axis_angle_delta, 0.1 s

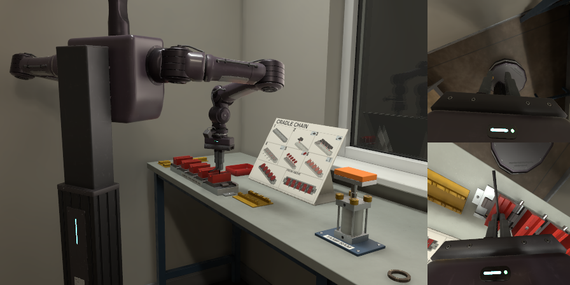R 377 -200 99, 0 0 -100, -6 100 0, 4. L 284 369 141, 0 0 -100, 57 -82 0, 26. Base. Camera -977 -970 471, 85 50 -17, 51 -86 0

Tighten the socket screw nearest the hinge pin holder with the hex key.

right position: 0.0 0.0 0.0; rotation: 0.00 0.00 1.00 25.7; gripper: 0.0
left position: 0.0 0.0 0.0
base: 0.0 0.0 0.0
